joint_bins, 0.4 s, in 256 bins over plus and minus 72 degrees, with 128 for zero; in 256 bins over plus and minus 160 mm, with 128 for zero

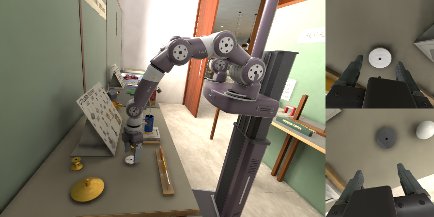R joints 7 47 35 68 0 28 -2, 505 -239 104, 2 0 -100, -9 -100 0, 78. L joints 9 59 33 62 1 26 29, 498 253 39, 0 -1 -100, 63 -77 1, 75. Torso joints 830. Base. Camera 390 859 484, -1 -94 -33, -99 -3 11

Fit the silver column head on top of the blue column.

129 129 127 126 128 131 128 211 128 128 128 128 128 128 128 205 128 128 128 128
